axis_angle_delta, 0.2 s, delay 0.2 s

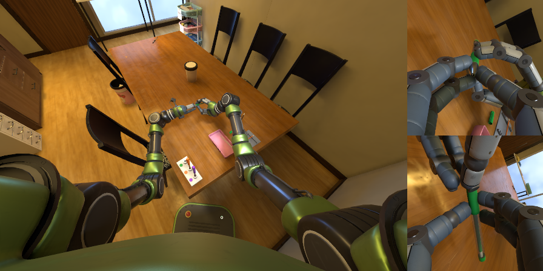R 730 94 123, 53 80 -28, 47 -1 88, 5, tips 0 -12 145, 12 10 146, -12 10 146. L 700 121 133, 71 -61 -35, -16 -62 76, 0, tips 0 8 145, 12 -12 147, -12 -6 146. Base. Camera 104 7 741, 54 5 -84, 9 -100 0

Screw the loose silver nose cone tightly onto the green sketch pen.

right position: 0.0 0.0 0.0; gripper: 0.0; thumb: 0.0 1.4 -0.6; index: 0.0 -1.4 -0.7; middle: 0.0 -1.2 -0.5
left position: 0.2 0.4 -0.4; rotation: 0.71 -0.61 -0.36 57.4; thumb: 0.0 -0.4 -0.1; index: 0.0 0.6 -0.2; middle: 0.0 -0.1 0.0
base: 0.0 0.0 0.0
